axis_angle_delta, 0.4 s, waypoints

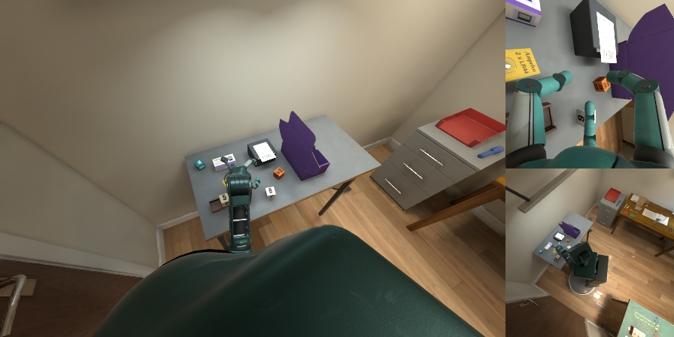R 396 -344 904, 19 -79 -59, -76 -49 42, 62, tips 0 -39 152, 33 19 153, -34 20 153. Base. Head -44 54. Camera 83 -51 1518, 42 -41 -81, -69 -72 0

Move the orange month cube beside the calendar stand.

position: -6.0 -11.4 -1.8; rotation: -0.07 -0.07 -1.00 14.7; gripper: 6.2; thumb: 0.0 -0.1 0.0; index: 0.0 0.0 0.0; middle: 0.0 0.0 0.0
base: 0.0 0.0 0.0
